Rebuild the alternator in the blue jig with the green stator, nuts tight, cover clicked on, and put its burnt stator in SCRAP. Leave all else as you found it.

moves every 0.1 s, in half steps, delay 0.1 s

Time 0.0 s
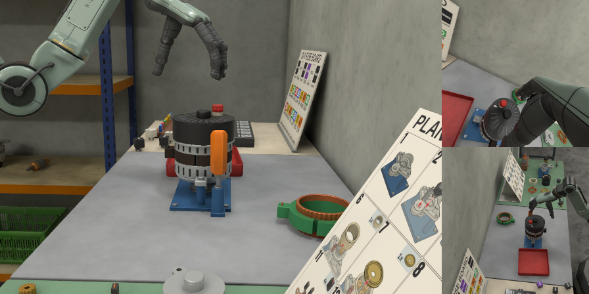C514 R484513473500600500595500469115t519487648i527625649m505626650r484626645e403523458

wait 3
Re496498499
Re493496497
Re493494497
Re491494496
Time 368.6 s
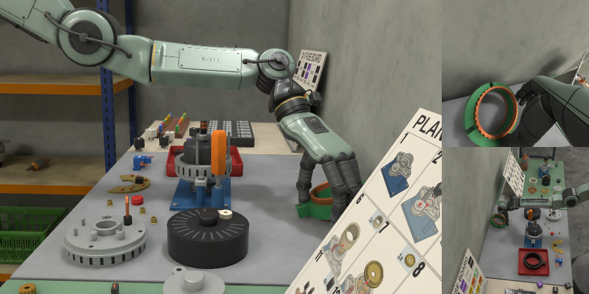C514 R549568429504600497553495415088t517501648i527608650m505608650r484611646e443499450

Rt504499500i500498500
hold
Rt504499501i500498500m500501500
Rt504495501i500503500m500505500r500504500
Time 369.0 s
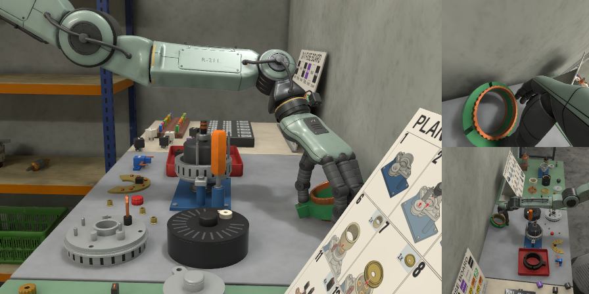C514 R548569429504600497553495415094t519499648i527613649m505612650r484613645e442499450

Rt504490500i500507500m500508500r500508500
Rt504487499i500506501m500510500r500509500
Rt504484497i500507500m500510500r500510499
Rt503485496i500509498m500509499r500509498
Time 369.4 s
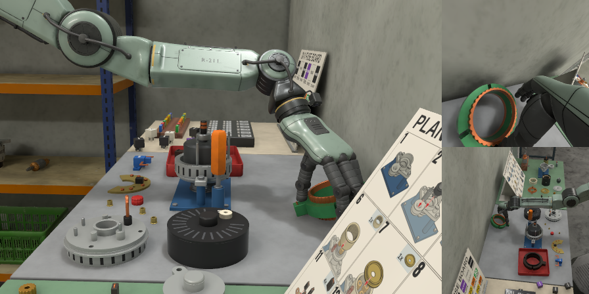C514 R549569428504600497553495415114t521488647i528620650m505622650r484622645e442499450

Rt501492497
hold
Rt498507503i500497501m500497501r500499501
Rt497510504i500493502m500493501r500495502
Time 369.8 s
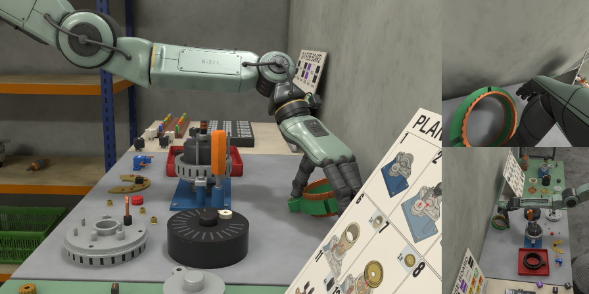C514 R549570428504600497553495415115t523475643i528628648m505629649r484629644e442499450

Ri500490502m500490501r500492502
R492536498t497510504m500490500r500490501
Ri500495500m500495500r500490500
Ri500496500m500495500r500496500
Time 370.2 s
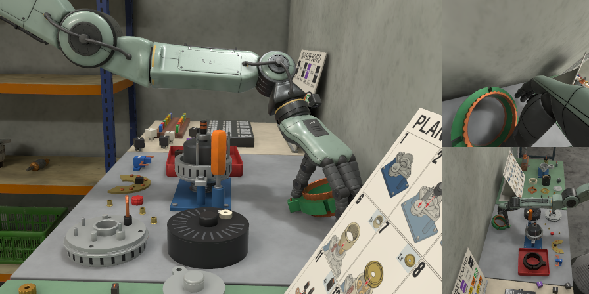C514 R549569429504600497553495415115t521475643i528617650m505617650r484619646e442499450

Ri500496500m500496500r500496500
Rt499516505i500499500m500499500r500496500
Rt499528508i499493501m500497500r500496500
Rt499543509i499485502m500493500
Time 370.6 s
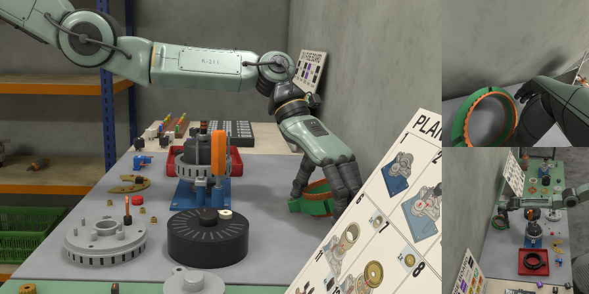C514 R549569429504600497553496415115t521477644i527613650m505614650r484613646e442499450

Rt500553508i499480501m500490500
Rt501548505i500485500
Rt503541499i500488498m500493499r500501500
Rt503526499i500489498m500494499r500493500
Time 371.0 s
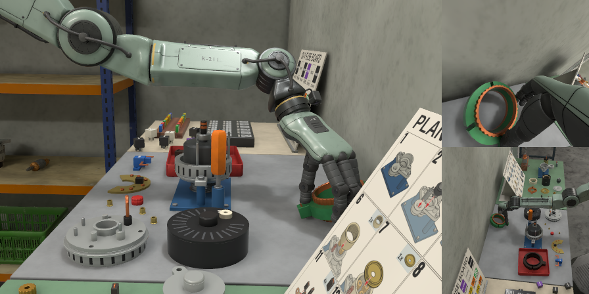C514 R549568429504600497553496415077t517506651i527601652m505604650r484612646e443498450

Rt503516500i500491499m500497500r500491500
Rt503508499i500493499r500491500
Rt503503499i500496499m500502500r500494500
Rt503501499m500502500r500496500
